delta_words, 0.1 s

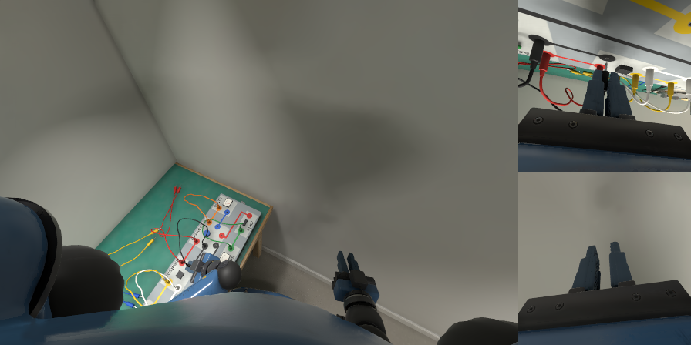R 253 645 144, 14 49 86, -99 0 16, 18. L -245 812 152, -70 68 22, -30 0 -96, 10. Base. Camera 890, 0 82 57, 100 0 0

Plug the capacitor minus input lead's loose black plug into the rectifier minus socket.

R right 0 L right 0 close 10 B500500500
